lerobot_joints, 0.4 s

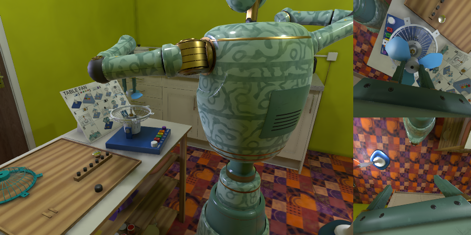R joints 50 117 -25 137 -96 111 -151, 235 -400 401, 0 0 -100, 57 82 0, 110. L joints 75 58 -63 101 129 -129 54, 464 335 279, -1 0 -100, 53 84 0, 35. Torso joints 397. Base. Camera -585 618 573, 82 -42 -38, -46 -89 0
{"right_j1.pos": 49.5, "right_j2.pos": 117.4, "right_j3.pos": -25.4, "right_j4.pos": 136.5, "right_j5.pos": -96.3, "right_j6.pos": 110.6, "right_j7.pos": -150.8, "right_grip.pos": 100, "left_j1.pos": 75.3, "left_j2.pos": 58.1, "left_j3.pos": -62.7, "left_j4.pos": 101.0, "left_j5.pos": 128.5, "left_j6.pos": -128.9, "left_j7.pos": 53.7, "left_grip.pos": 31, "t1.pos": 397.3, "forward.pos": 0.0, "left.pos": 0.0, "turn_left.pos": 0.0}

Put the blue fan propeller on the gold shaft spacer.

{"right_j1.pos": 49.6, "right_j2.pos": 117.4, "right_j3.pos": -25.4, "right_j4.pos": 136.5, "right_j5.pos": -96.3, "right_j6.pos": 110.6, "right_j7.pos": -150.8, "right_grip.pos": 100, "left_j1.pos": 73.7, "left_j2.pos": 58.4, "left_j3.pos": -62.0, "left_j4.pos": 101.3, "left_j5.pos": 126.7, "left_j6.pos": -127.2, "left_j7.pos": 52.4, "left_grip.pos": 0, "t1.pos": 397.3, "forward.pos": 0.0, "left.pos": 0.1, "turn_left.pos": 0.0}
